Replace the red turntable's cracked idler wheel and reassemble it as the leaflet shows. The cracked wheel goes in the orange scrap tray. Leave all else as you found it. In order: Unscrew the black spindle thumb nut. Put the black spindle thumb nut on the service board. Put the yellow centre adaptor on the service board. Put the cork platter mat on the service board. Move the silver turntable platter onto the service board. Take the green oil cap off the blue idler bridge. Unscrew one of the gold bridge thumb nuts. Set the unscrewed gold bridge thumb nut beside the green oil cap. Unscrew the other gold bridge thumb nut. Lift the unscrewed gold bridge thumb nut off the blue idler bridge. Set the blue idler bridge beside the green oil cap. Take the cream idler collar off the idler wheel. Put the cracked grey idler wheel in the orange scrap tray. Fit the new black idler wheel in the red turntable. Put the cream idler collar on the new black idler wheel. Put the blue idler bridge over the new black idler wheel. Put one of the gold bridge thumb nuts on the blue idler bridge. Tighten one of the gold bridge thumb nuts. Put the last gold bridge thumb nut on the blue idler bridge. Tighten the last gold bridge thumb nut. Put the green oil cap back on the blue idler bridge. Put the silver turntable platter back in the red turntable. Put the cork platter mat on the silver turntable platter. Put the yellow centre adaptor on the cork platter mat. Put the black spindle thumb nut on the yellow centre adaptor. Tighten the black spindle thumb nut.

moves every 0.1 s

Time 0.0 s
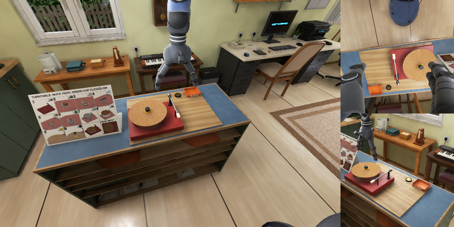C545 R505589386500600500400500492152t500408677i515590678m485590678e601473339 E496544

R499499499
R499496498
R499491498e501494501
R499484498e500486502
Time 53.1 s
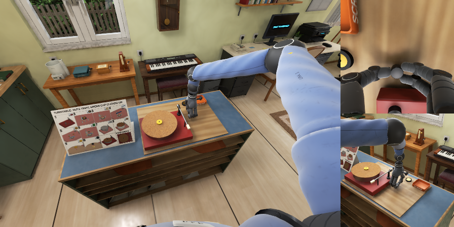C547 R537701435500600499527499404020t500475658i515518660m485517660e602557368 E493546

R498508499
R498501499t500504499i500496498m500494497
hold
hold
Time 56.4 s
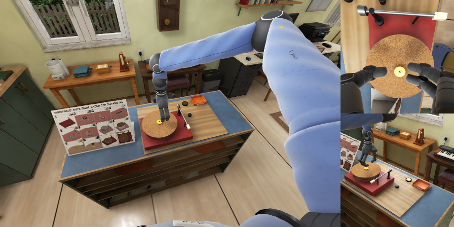C547 R484666400500600500527500404044t500466658i515532660m485532660e580537374 E493546

R483515487e486514504
hold
R499500498
hold
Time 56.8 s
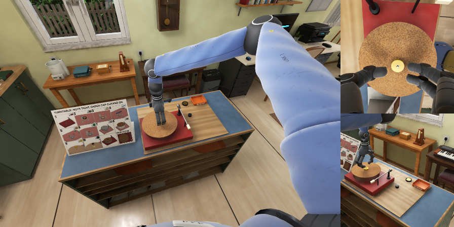C547 R480670397500600500527500404044t500466658i515532660m485532660e576540375 E493546

hold
hold
R498509499
R499519499
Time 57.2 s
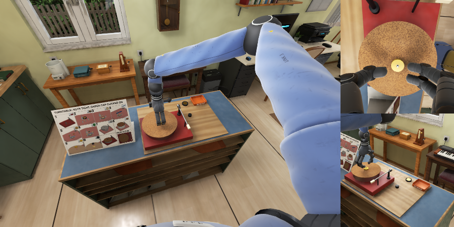C547 R480671397500600500527500404044t500466658i515532660m485532660e576541375 E493546

R499521499
R499515500
R499508499
hold
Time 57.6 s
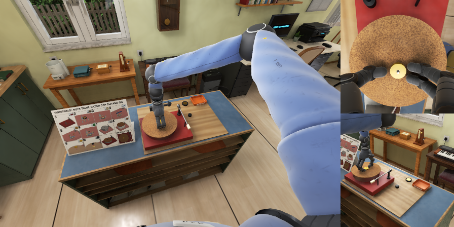C547 R480679397500600500527500404044t500466658i515532660m485532660e575546375 E493546

hold
hold
Rt500503500i500495500m500495500
hold
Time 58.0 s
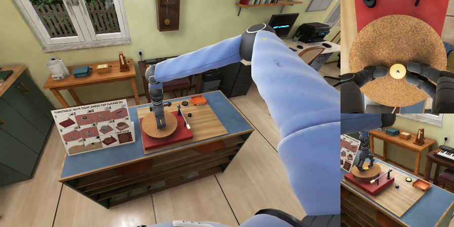C547 R480679397500600500527500404040t500467658i515530660m485530660e575546375 E493546

Rt500504500i500495500m500495500
Rt500505500i500495500m500495500
Ri500495500m500495500
Rt500504500i500495500m500495500
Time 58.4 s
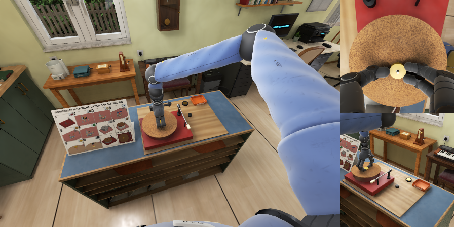C547 R480679397500600500527500404030t500472659i515524660m485524660e575546375 E493546

Rt500498500i500500499m500495500
Rt500499500i500499500m500499500
Rt500502499i500498499m500499499
R499500499i500497499m500499499
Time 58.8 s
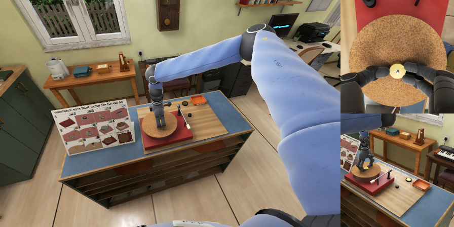C547 R480679397500600500527500404029t500471658i515524660m485523660e575546375 E493546

Rt500502499i500498499m500499499
R499500499i500498499
hold
hold
Rt500502499i500497499m500498499
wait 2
R499495499t500503499i500496499m500497499
R499491499
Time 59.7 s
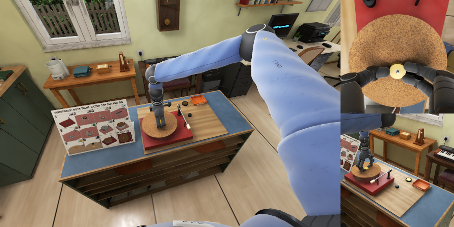C547 R480679397500600500527500404028t500472658i515523660m485523659e575546375 E493546

R499485499
R499478500
R502472510
R507470523
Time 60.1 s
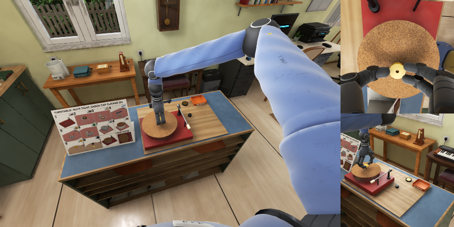C547 R480670399500600500527500404028t500472658i515523660m485522659e577541375 E493546

R512480539
R517492551e498497500
R518499556e494500501
R518499558e490502502
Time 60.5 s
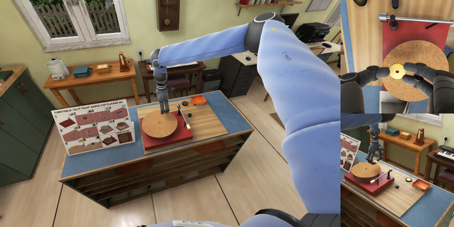C547 R486666416500600499527499404028t500472658i515523660m485522659e577538375 E493546

R518498558e489505502
R518498557e483507503
R518500557e480508503
R516505554
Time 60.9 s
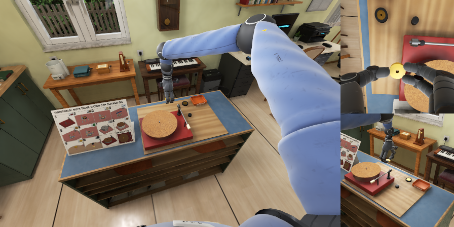C547 R495666444500600499527499404028t500472658i515523660m485522659e570540375 E493546

R513524541
R508543527
R504556512
R500560503
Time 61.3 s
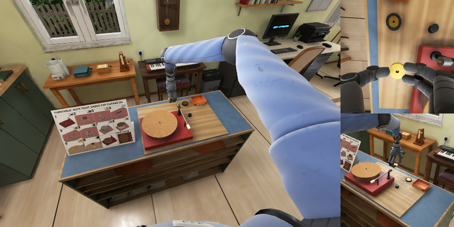C547 R499682457500600499527499404028t500472658i515523660m485522659e561552377 E493546

R499556497
R499549496
R499533497
R498517497
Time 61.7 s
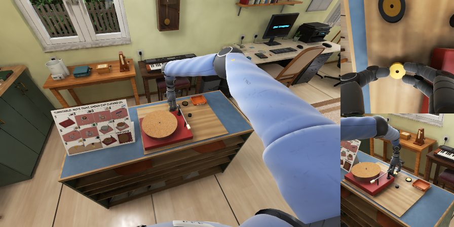C547 R499702457500600499527499404028t500472658i515523660m485522659e557566376 E493546

R499505498
hold
hold
hold
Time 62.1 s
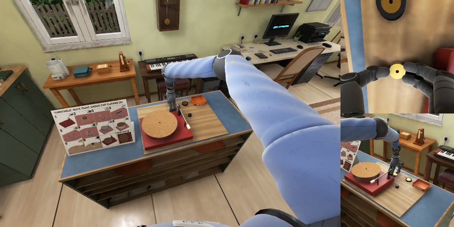C547 R499704457500600500527500404028t500472658i515523660m485522659e557567376 E493546

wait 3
R500498498
Rt500504499m500498500
hold
hold
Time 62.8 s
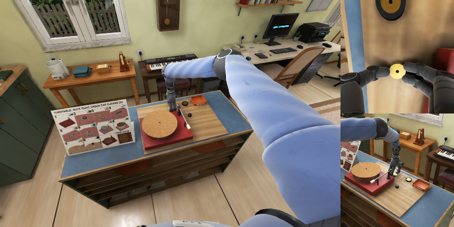C547 R499704457500600500527500404028t500472658i515523660m485522660e557567376 E493546

Rt500502499i500498499m500499499
Rt500499500i500499500m500500499
Rt500498500i500501500m500501500
Rt500497500i500503500m500503500
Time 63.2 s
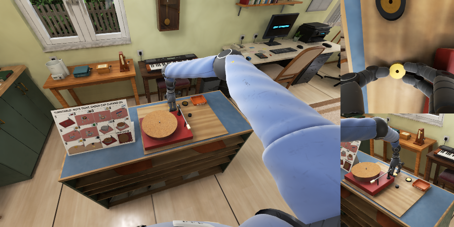C547 R499704457500600500527500404030t500471658i515524660m485523659e557567376 E493546

Rt500496500i500504500m500504500
Rt500494500i500508500m500508500
Rt500497500m500507500
hold
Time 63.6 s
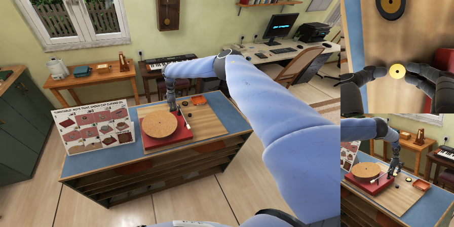C547 R499704457500600500527500404042t500465658i515531660m485530660e557567376 E493546

R499493498
R499485498
R499473499
R500462499e501477502
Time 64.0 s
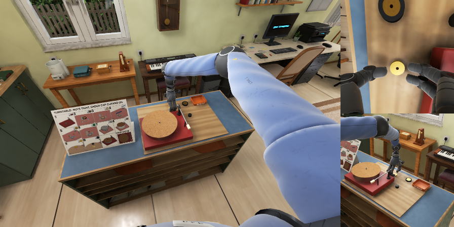C547 R499699456500600500527500404044t500466658i515532660m485532660e559563376 E493546

R500454499
R500452498
R499451498
R499451499
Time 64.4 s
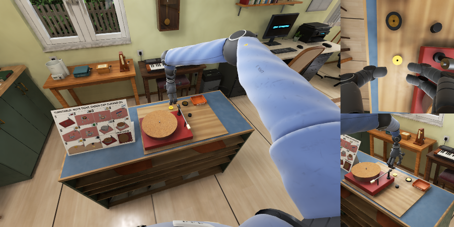C547 R499681456500600501527501404044t500466658i515532660m485532660e564550376 E493546

R499455499
R499462499
R499473499
R499487498
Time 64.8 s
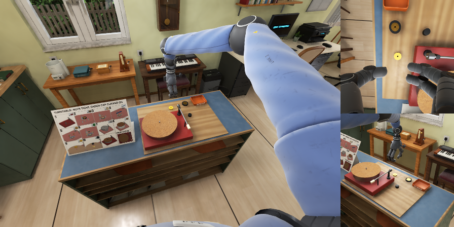C547 R499663457500600501527501404044t500466658i515532660m485532660e566540376 E493546

R499497498
hold
hold
Rt500498503i500502502m500503503
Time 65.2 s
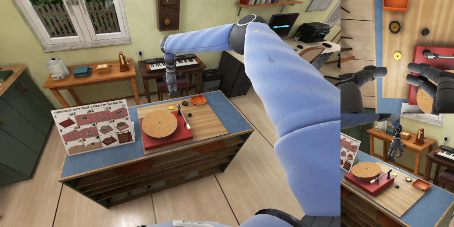C547 R499663457500600500527500404044t500466658i515532660m485532660e566540376 E493546

Rt500487512i500515512m500515512
Rt500468519i500536519m500536519
Rt500452515i500543515m500543515
Rt500463507i500536506m500536506
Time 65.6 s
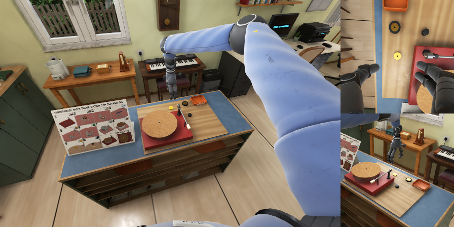C547 R499663457500600500527500404111t500433678i515567679m485567679e566540376 E493546

Rt500476499
Rt500490497i500512498m500512498
hold
Rt500498499
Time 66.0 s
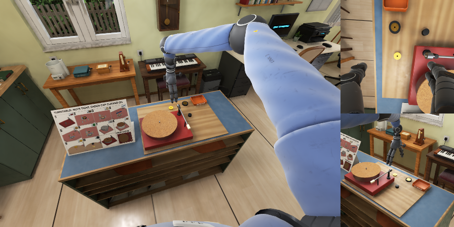C547 R499663457500600500527500404152t500409676i515589678m485589678e565540376 E493546

R500497492501501501500t500510500i500492500m500491500
R502495480503503504500t500514500i500488500m500488500
R504492467505504507500t500512500i500489500m500488500
R505489458506505509500t500508500i500490500m500489500e565497488
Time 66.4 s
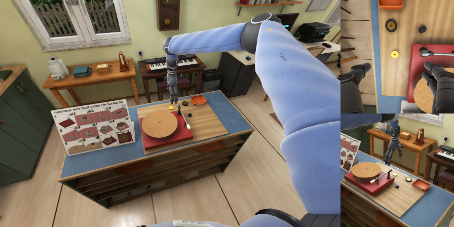C547 R501662449496600504524505403133t500422677i515578678m485578678e580539373 E493546

R504488453507506510500t500506500i500489500m500489500e567499484
R504489451506506511500t500506500i500489500m500489500e567505481
R503490451506506511500t500506500i500489500m500489500e563507479
R503490452506506511500t500506500i500489500m500489500
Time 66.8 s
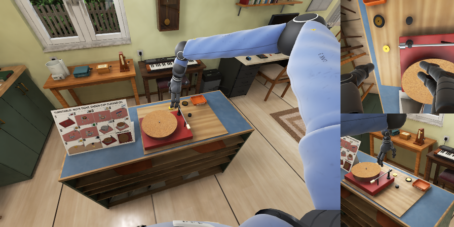C547 R501657431482597516513519403112t500430677i515565678m485564678e606538366 E493546

R503490451505506511500t500507500i500489500m500489500
R505490452505505512500t500508500i500489500m500489500
R505490452505505512500t500509500i500489500m500488500e552514472
R505491452505505512500t500509500i500489500m500488500e547514472
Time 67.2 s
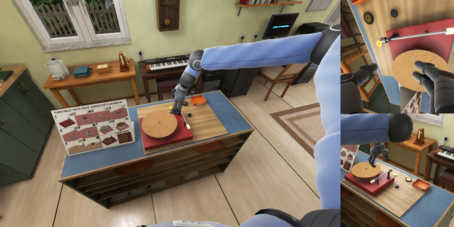C547 R503653411469591527501528404090t500439677i515552678m485550678e628542355 E493546

R503493451505505512500t500509500i500488500m500488500e545517471
R502497452505505513500t500509500i500488500m500488500e544521469
R502501456503510514500t500510500i500488500m500488500e542526469
R502503465499517517500t500511500i500487500m500488500e537528471
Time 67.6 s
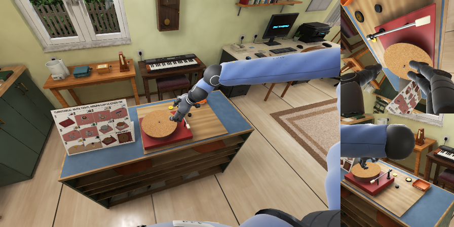C547 R504652393457583537485534407064t500450677i515538679m485536678e644550344 E493546

R501503474496523519500t500512500i500487500m500487500e531530473
R501508477494526520500t500512500i500487500m500487500e528535474
R501505479493526522500t500512500i500493500m500494500e525530472
R500507478493525523500t500513500i500494500m500494500e526532471
